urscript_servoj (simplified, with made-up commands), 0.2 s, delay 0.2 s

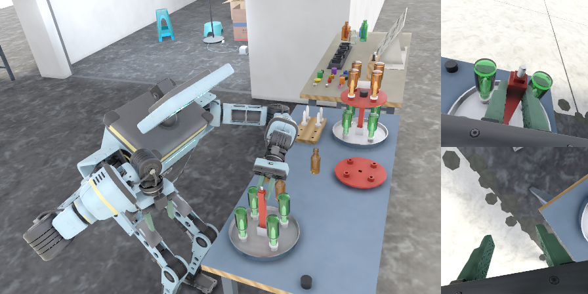R joints 146 69 -79 131 118 -108 82, 348 -297 224, 1 0 -100, 25 97 0, 60. L joints 111 38 -72 106 -77 43 -21, 534 -10 181, 14 -88 -46, -99 -16 1, 21. Torso joints 309. Base. Camera 1033 -816 995, -53 65 -54, 81 57 -11
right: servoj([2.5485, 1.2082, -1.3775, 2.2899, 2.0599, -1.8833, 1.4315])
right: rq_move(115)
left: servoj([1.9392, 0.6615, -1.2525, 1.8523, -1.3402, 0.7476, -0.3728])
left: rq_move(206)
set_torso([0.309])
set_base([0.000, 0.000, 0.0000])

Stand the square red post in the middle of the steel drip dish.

right: servoj([2.5495, 1.2076, -1.3769, 2.2894, 2.0608, -1.8840, 1.4321])
left: servoj([1.9353, 0.6601, -1.2492, 1.8530, -1.3378, 0.7442, -0.3708])
left: rq_move(150)
set_base([0.000, 0.000, 0.0001])
